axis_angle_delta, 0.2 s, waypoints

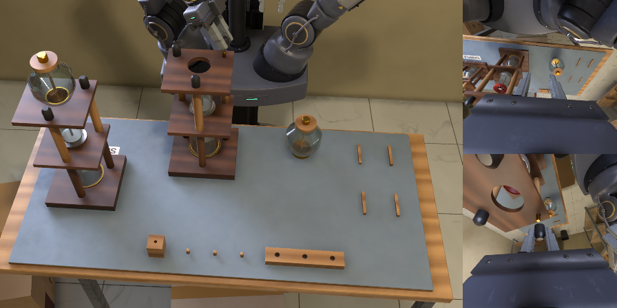R 326 -7 411, 17 47 -87, -94 34 0, 21. L 175 102 398, 26 0 -97, 0 100 0, 38. Base. Camera 1317 86 1280, -60 -5 -80, -7 100 0

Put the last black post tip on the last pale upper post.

right position: 0.0 -0.1 -0.3; rotation: -0.83 -0.51 -0.22 0.1; gripper: 0.0
left position: 0.0 0.0 0.0; rotation: 0.79 0.60 -0.09 0.1
base: 0.0 0.0 0.0
